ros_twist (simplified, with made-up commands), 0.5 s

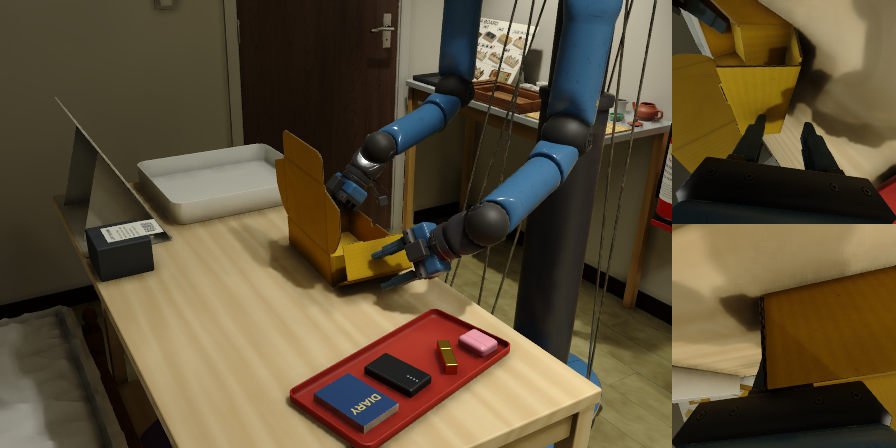R 511 -84 32, 67 1 -74, -1 100 1, 14. L 510 226 64, 55 -61 -57, -1 68 -74, 50. Base. Camera 1072 1239 663, -38 -83 -40, -91 41 0

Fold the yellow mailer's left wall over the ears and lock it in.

right_twist: {linear: {x: 0.000, y: 0.000, z: 0.000}, angular: {x: 0.00, y: 0.00, z: 0.00}}
right_gripper: {position: 0.012}
left_twist: {linear: {x: -0.001, y: -0.111, z: 0.024}, angular: {x: 0.21, y: -0.11, z: 0.12}}
left_gripper: {position: 0.050}
cmd_vel: {linear: {x: 0.000, y: 0.000}, angular: {z: 0.000}}
